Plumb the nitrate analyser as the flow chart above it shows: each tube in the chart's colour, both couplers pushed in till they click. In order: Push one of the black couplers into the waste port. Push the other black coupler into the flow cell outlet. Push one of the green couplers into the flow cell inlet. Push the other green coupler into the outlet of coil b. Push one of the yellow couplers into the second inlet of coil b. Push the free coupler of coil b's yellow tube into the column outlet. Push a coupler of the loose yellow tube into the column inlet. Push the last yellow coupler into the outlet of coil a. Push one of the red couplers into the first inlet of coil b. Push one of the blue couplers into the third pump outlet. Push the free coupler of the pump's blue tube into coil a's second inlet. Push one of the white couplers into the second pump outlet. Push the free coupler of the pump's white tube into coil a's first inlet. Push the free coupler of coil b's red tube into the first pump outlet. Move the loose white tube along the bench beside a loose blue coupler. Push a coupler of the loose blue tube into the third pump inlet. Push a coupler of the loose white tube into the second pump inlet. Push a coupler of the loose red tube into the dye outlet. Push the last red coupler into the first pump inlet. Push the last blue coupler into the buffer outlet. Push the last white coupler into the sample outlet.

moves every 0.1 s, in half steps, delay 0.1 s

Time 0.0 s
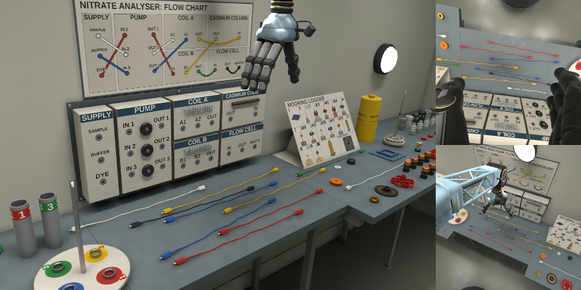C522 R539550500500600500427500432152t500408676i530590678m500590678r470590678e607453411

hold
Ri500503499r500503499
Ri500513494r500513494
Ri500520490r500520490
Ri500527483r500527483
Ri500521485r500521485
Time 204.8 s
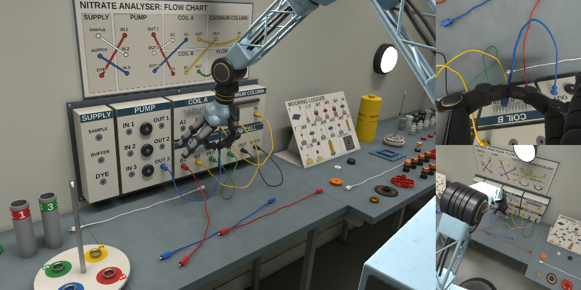C522 R498611533487598518414498450000t500486657i530618663m500508660r470617663e579477460

R474472563507464501500
R483486543503484501500
R490492520
R495498509
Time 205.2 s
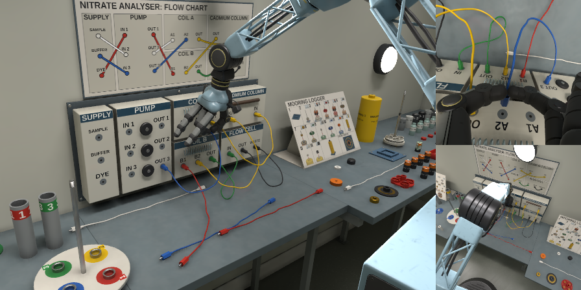C522 R493606544483597517427499432000t500486657i530619662m500508660r470617663e581483466

hold
R500500500503500501500i500501499r500499501
Rr500498501
Ri500501499
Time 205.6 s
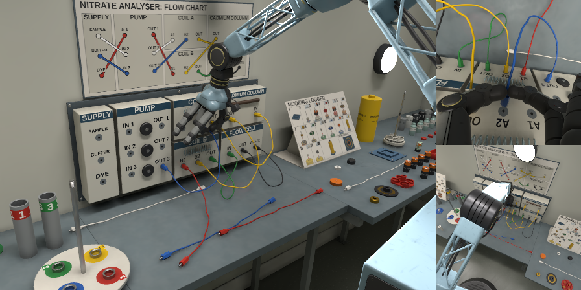C522 R492606545483597518427499432000t500486657i530618663m500508660r470617663e581483466

Rr500499501
R496496502i500502498
R492492506
R489494510
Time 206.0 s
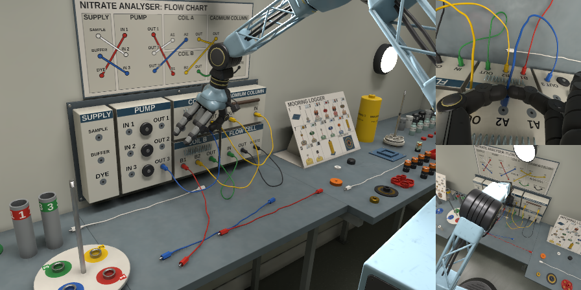C522 R492605546482597518427500432000t500486657i530615665m500508660r470616664e580483466

R490500511
R492506510
R493506510
R494506507
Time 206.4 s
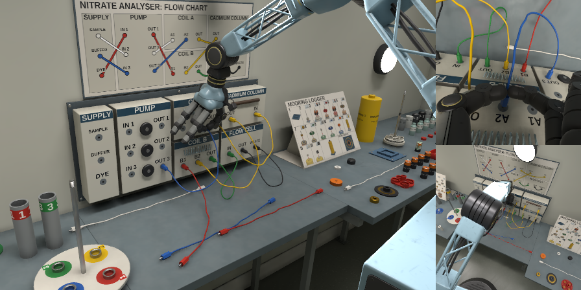C522 R490606548482597518427500432000t500486657i530615666m500508660r470615665e579485468

R494504507
R496504506
R496500506
R496496506503504503500
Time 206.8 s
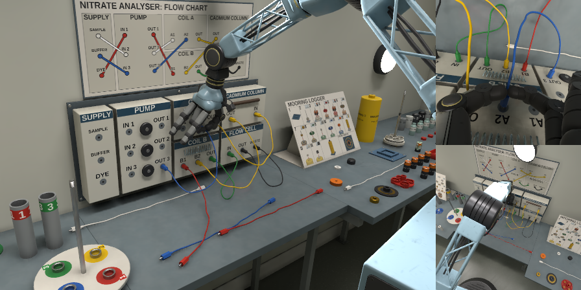C522 R489607549483597518427500432000t500486657i530615666m500508660r470615665e578486468

R496490506508506507500
R496488506508506507500i500505496
R493492510r500501499
R491498513503502501500i500505496
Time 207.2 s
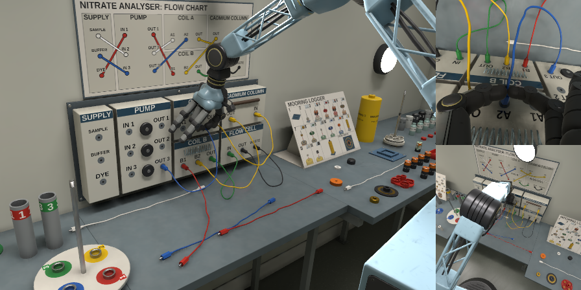C522 R488605550480595522425499434000t500485658i530616664m500508660r470615664e578484467

R489498514t500504498m500494497
R485496516t500505498m500493496
R482496519m500492496r500499500
R482498519t500506497i500501499r500499501
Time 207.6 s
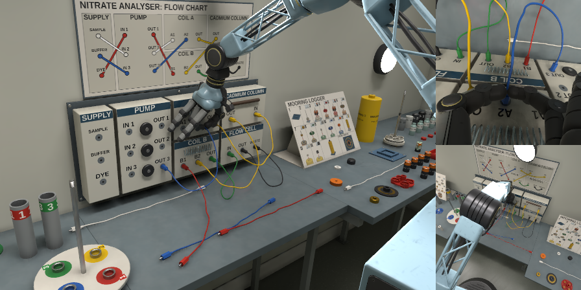C522 R488606551480595523424500435000t500485658i530618663m500508660r470616664e577485467

R481492520m500491495r500499501
R479492521
Rt500507497i500501499m500489494r500498501
R486492513
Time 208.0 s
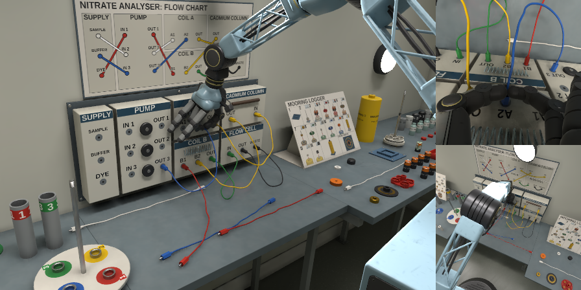C522 R488606551481596523424500435000t500486657i530616664m500508660r470614665e577486467

R495494504t500508496m500488493r500498501
R500494500
Rt500509495i500502498m500486492r500499501
R497496499
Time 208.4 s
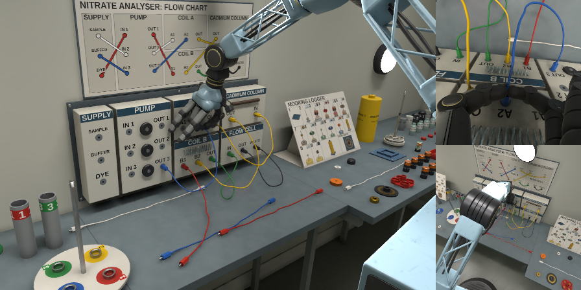C522 R488606551480595523424500435000t500486658i530614666m500508660r470613666e577485467

Rt500510494m500485490r500498502
R500500500500500500500t500511494i500504497m500484490
hold
Rt500512493i500504497m500483489r500498501
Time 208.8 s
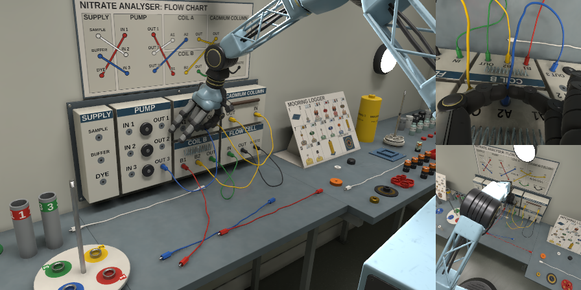C522 R488606551480595523424500435000t500486658i530614666m500508660r470611668e577485467

Ri500502498m500482488
hold
Rt500511493i500503498m500483489
Rt500505496i500507494m500493494r500506496
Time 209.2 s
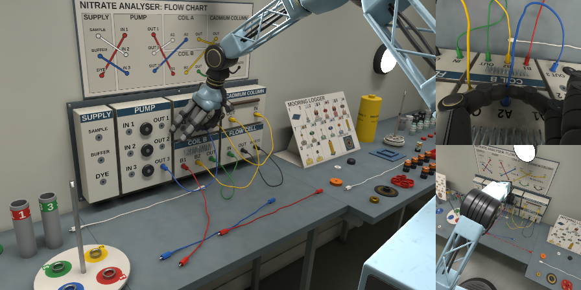C522 R488606551480595523424500435000t500486658i530612667m500508660r470609668e578485467

Rt500496499i500507494m500505499r500513491
Rt500493500i500506495m500510500r500513490
Rt500493500i500506495m500511500r500509493
Rm500507501
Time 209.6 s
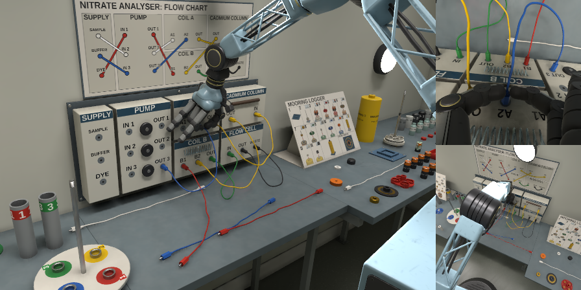C522 R488606551480595523424500435012t500481658i530615665m500516660r470622660e578485467

Rt500498500
Ri500505496
hold
Ri500505496
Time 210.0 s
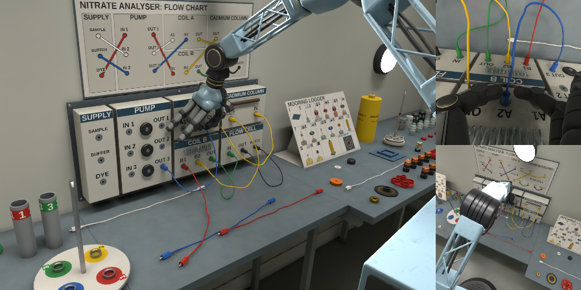C522 R488606551480595523424500435016t500479658i530619662m500519660r470624657e578485467

R501492497i500505496
R506478493498502501500i500505496
R517458485495514504500
R534442473490534507500
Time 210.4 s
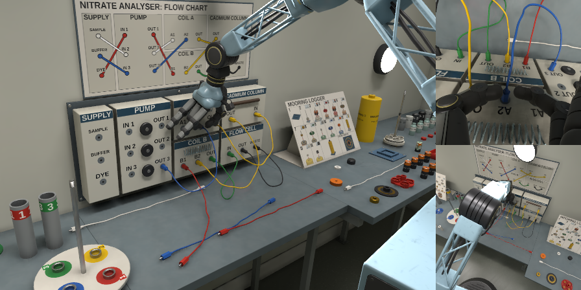C522 R489602549480595523422498438016t500479658i530623658m500519660r470625657e579482465

R557444467485554511500
R581468469481568516500
R597496477478574515500
R600512482476576515500
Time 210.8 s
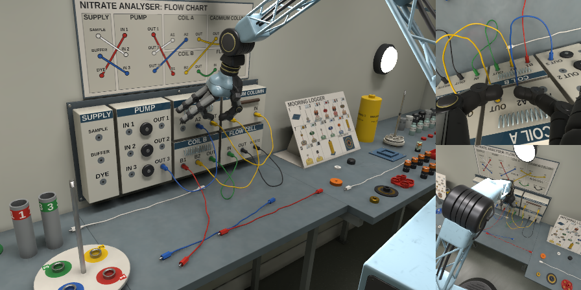C522 R504595543480596520404484479016t500479658i530625657m500519660r470625657e586471456

R593518486477578513500
R590520489477578513500
R584522490477578513500
R580520492478578510500
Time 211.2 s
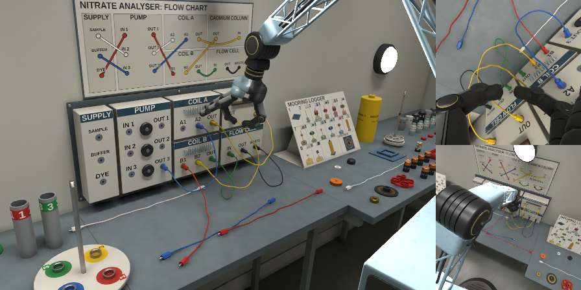C522 R523599541480597516410476536016t500479658i530625657m500519660r470625657e591466452

R580520492478578510500
R576520493480576509500
R576522493480578509500
R574520494479578507500
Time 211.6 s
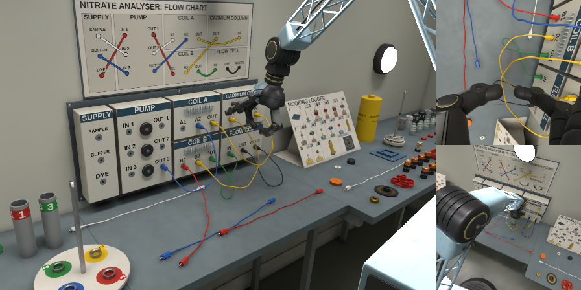C522 R539603540481597512446479581016t500479658i530625657m500519660r470625657e593464450

R573524495478578506500
R572524499478578506500
R572526498480578505500
R570526499480578505500
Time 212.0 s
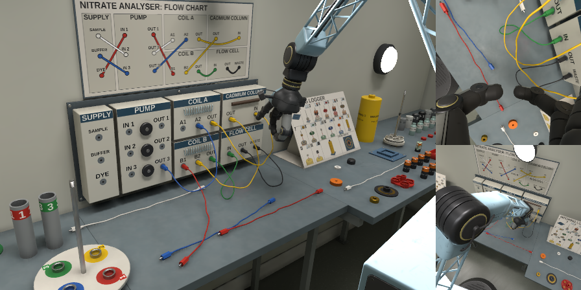C522 R554608539482598507499492600016t500479658i530625657m500519660r470625657e593465450

R569526501480578505500
R571526505481578502500
R571528507481578502500
R567530506481578502500
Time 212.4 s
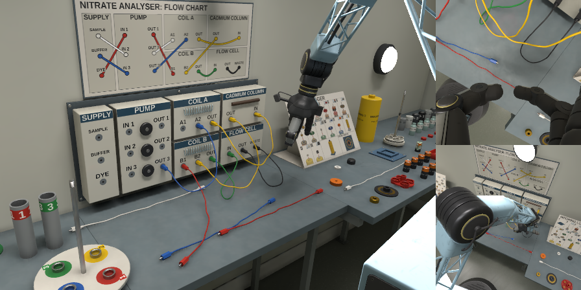C522 R568613540483598504553506585016t500479658i530625657m500519660r470625657e593467453

R569532510480580500500
R568532513482580499500
R567536515481578498500
R565536521481578498500
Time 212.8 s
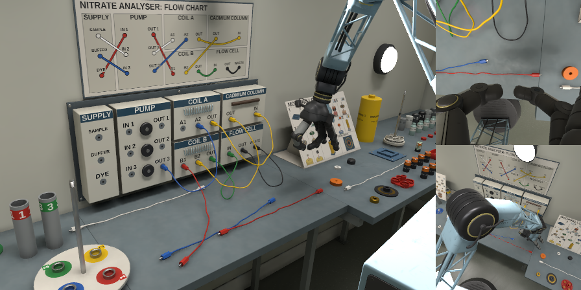C522 R582620542484599500590515541016t500479658i530625657m500519660r470625657e591472459

R566540523481578498500
R566540524483578497500
R568542524482580495500
R569544525482580495500
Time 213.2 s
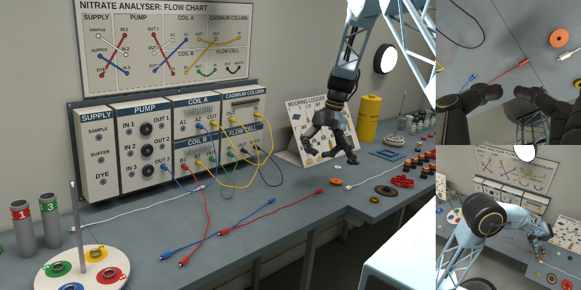C522 R596628547484599495598515484016t500479658i530625657m500519660r470625657e588481468

R572546526482580495500
R579544527483578492500
R583546528483578492500
R587550526483578492500
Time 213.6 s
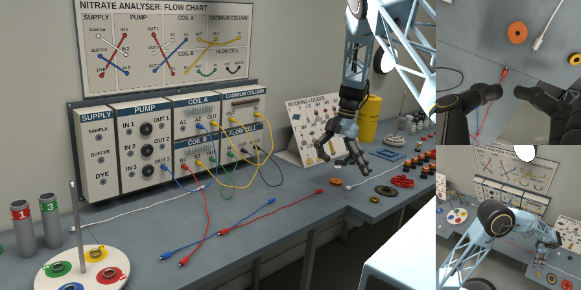C522 R611638553485598491573505432016t500479658i530625657m500519660r470625657e588494478

R593550525485572491500
R592548523488558492500
R577540519493538494500
R559528513497518497500
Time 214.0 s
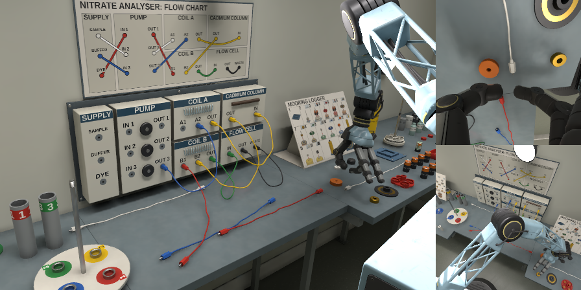C522 R629647558485598488539494408016t500479658i530625657m500519660r470625657e593508488

R534516506
R514506502502500499500
hold
hold
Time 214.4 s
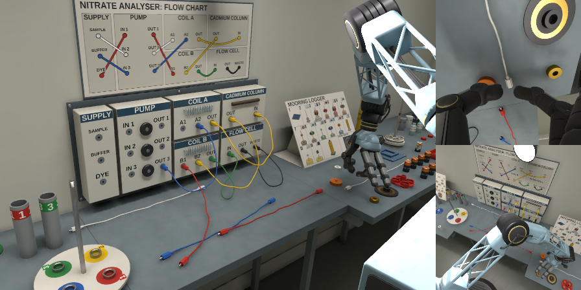C522 R634650559485598488537494407016t500479658i530625657m500519660r470625657e596510489

R500506500
R500516500499498498500
R500532500499496498500
R500544500499494498500
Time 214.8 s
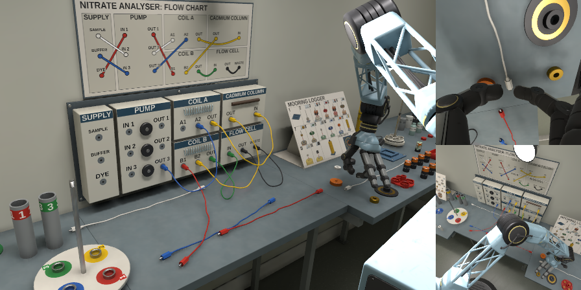C522 R634653559486598488538494408016t500479658i530625657m500519660r470625657e596513490

R502552499499494498500
R501552497
R499538498
R499524498
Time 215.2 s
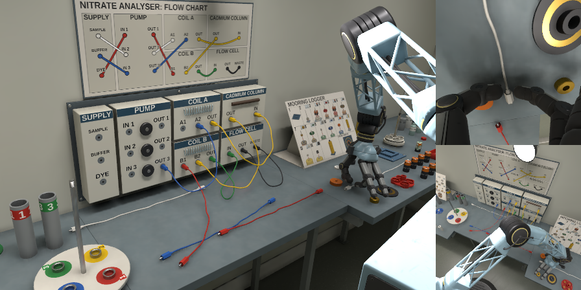C522 R634663558488598487540493409016t500479658i530625657m500519660r470625657e596519493

R500510500
hold
hold
R495502498t500503501m500497500
R491502495t500504501m500495500
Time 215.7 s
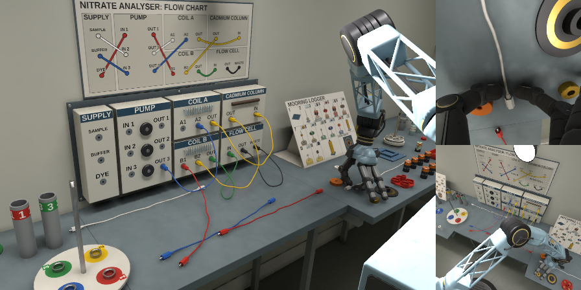C522 R634664559488598487540493409016t500479657i530625657m500519660r470625657e596520493

R491500495t500504501m500495500
Rt500503501m500495500
Rt500503500m500495500
Rt500503500m500495500
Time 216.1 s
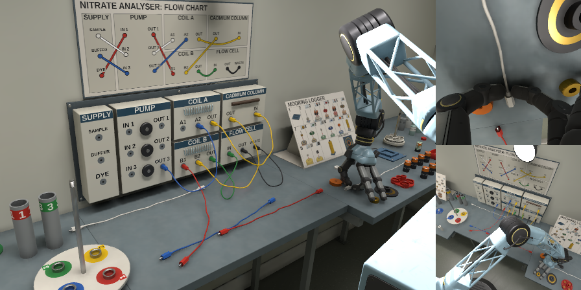C522 R633664558488598487540493409005t500484658i530625657m500513660r470625657e595519493

R500494500t500504500m500495500
R500482500t500504500m500499500
R500466500t500504500
R500456500t500503498i500499501m500493496r500499501
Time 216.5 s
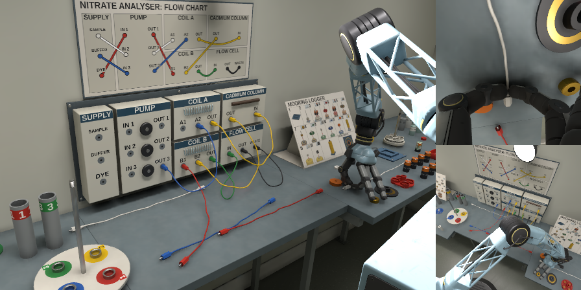C522 R633662558488598487540493409000t500487658i530625657m500510661r470625657e595517492

R500462500i500496503r500497502
R498472501i500495504r500496503
Ri500495504m500493496r500495504
R499496498t500503498i500494505m500492496r500494505
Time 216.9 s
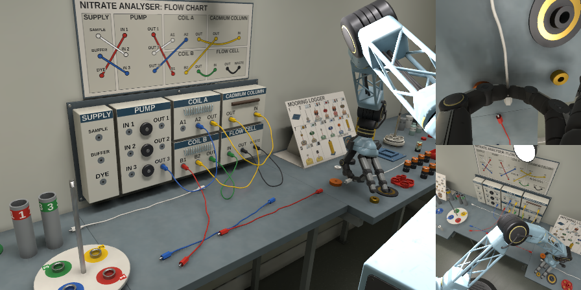C522 R633655558488598487540493409000t500487658i530620660m500509661r470621660e595513490

Rt500504497i500493505r500494505
Ri500494505m500491495r500493505
R499498498t500505497i500495503m500490495
R497490488t500506497i500496502m500490494r500496503
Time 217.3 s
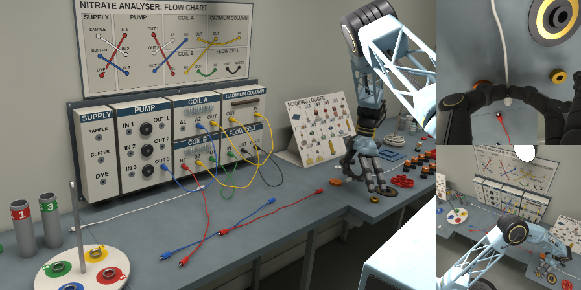C522 R633655558488598487540493409000t500487658i530614666m500508660r470613666e595513490

R491478476500498500500m500489494r500497502
R482460456503488501500t500507496i500499501m500489493r500497502
R470448441505476502500i500499501m500488493
R461438430507464506500t500508495m500487492
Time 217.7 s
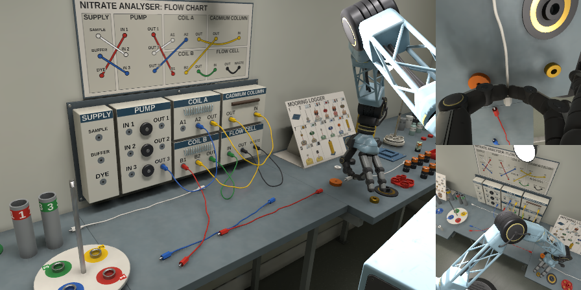C522 R630649552488598488545494411000t500487658i530610668m500508660r470610668e592503484

R450436426509456505500
R446436426509450505500t500509495m500486491
R440436427510446507500m500485491
R437438430510442507500t500510494m500485490
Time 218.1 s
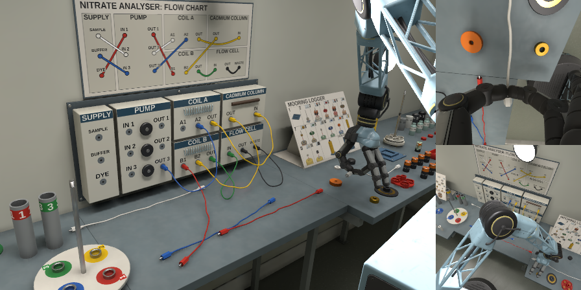C522 R620636537488599491571502430000t500487658i530609668m500508660r470609669e590483470

R435440431510440507500m500484490
R429442432511438506500t500507496i500501500m500488493r500501499
R428444434511438506500t500505497i500502499m500491495r500502499
R424446436511434504500t500503498i500503498m500495497r500504497
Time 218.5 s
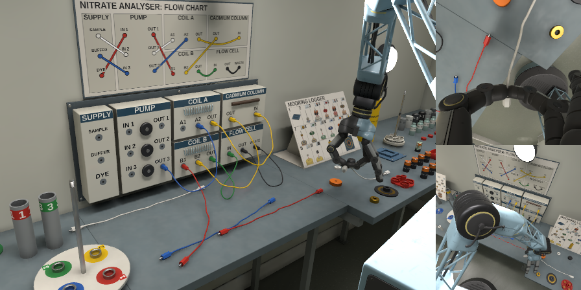C522 R606624522487599494594511467000t500488658i530610668m500508660r470610668e591467452

R423448439512432503500i500504497r500505497
R421448439513430505500i500505496r500505497
R421446439515430504500t500504498m500493497
R419448440514428502500m500493496r500502499
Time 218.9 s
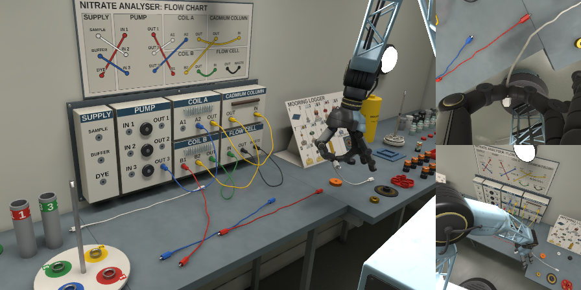C522 R591613509486599497598514516000t500487658i530615665m500508660r470616664e594455435

R417450439514426502500t500505497m500492495r500503497
R418452441514426502500i500500501m500491495
R418452443516424501500t500506497i500499501r500503498
R417452444515424500500m500490494
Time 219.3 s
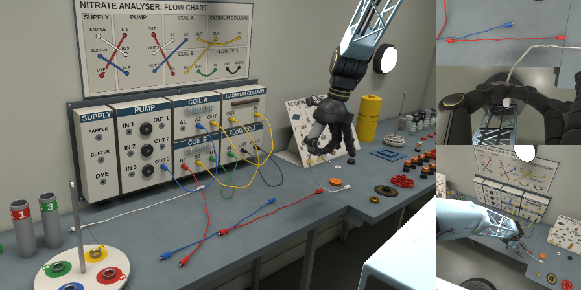C522 R574603497486599501576510565000t500487658i530617663m500508660r470615665e597447418

R415452445515424500500t500507496i500501499m500489493
R413452445517424499500r500501499
R413452445517422499500m500488493r500499500
R413454445516422497500t500508495m500487492r500498501
